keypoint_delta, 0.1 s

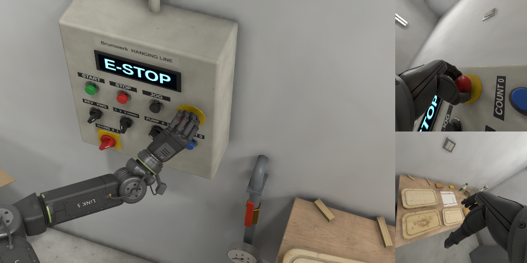R 217 1018 433, 0 100 0, 90 0 43, 81, tips 13 -10 103, 18 89 104, 3 90 105, -11 90 102, -24 88 86. L -10 1185 978, 33 0 94, -67 71 23, 31, tips 13 -18 104, 18 -63 106, 3 -60 106, -10 -54 102, -23 -56 92. Camera 2459, 1 78 62, 100 -1 0

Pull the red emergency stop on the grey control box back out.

R499499498501501500501501500 L497500490512487497491510504t500493499i499508499m500503498r500500500l500500500
